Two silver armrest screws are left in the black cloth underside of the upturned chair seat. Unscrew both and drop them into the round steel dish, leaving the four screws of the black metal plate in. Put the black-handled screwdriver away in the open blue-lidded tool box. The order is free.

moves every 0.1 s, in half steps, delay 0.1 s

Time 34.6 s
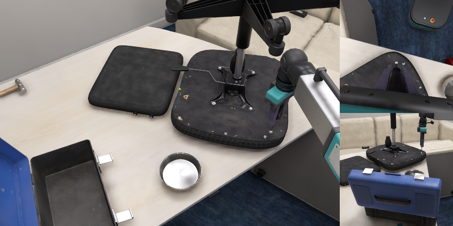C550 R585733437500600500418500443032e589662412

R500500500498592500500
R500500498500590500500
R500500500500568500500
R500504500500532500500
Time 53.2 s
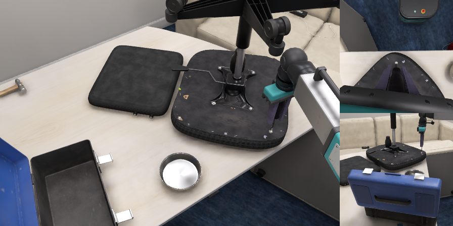C550 R585732437500600500406500467032e589661412

R500502500500568500500
R500504500500534500500
R500504500
hold
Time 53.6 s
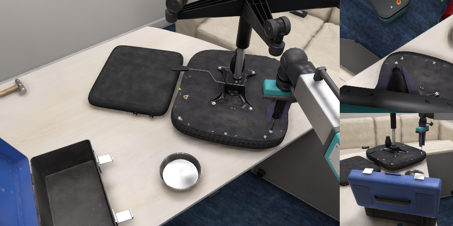C550 R586732437500600500401500514032e589661412

hold
R500504502500462500500
R498504502500424500500
R498504502500408500500
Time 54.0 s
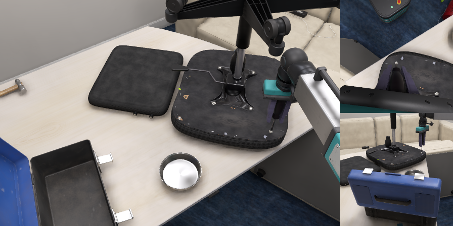C550 R586732437500600500400500505032e589661412

R498504500500406500500
R498504500500406502500
R498504500500406502500
R498504500500406500500
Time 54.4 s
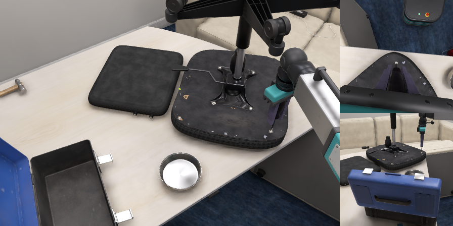C550 R585732437500600500418500443032e589661412

R498504500500406500500
R498504500500406500500
R498504500500406502500
R498504500500406500500
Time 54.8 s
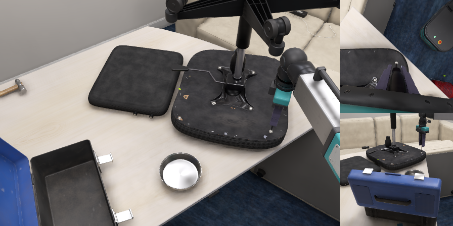C550 R585732437500600500471500404032e589661412

R500504500500406500500
R500504500500406500500
R500504500500406500500
R500504500500406500500
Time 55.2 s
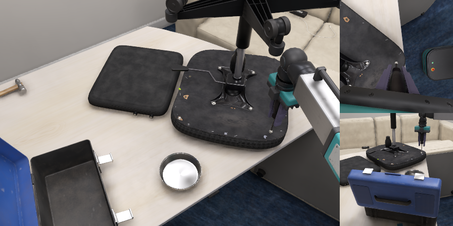C550 R585732437500600500537500407032e589661412

R500504500500408500500
R500504500500408500500
R500504500502406500500
R500504500500408500500
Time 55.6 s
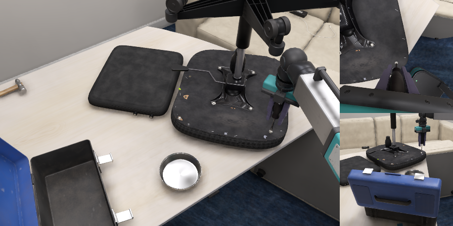C550 R585732436500600500587500450032e589661412

R500500500500438500500
R500496500
R500496500500524500500
R500496500500564500500
